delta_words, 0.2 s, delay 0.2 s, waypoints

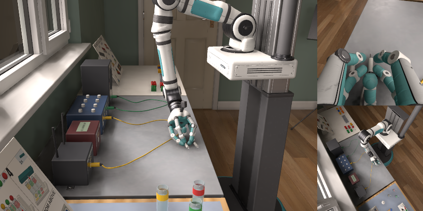R 118 598 1205, 21 58 -79, -69 66 30, 25, tips 0 -26 147, 23 -7 147, 8 11 147, 12 -17 93, -14 -4 147. Base. Camera 1357, 0 35 94, 100 -1 0

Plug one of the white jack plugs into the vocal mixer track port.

R down 7 tipaway 0 open 1t500500500i500500500m499504501r500500501l498502501 B500500500
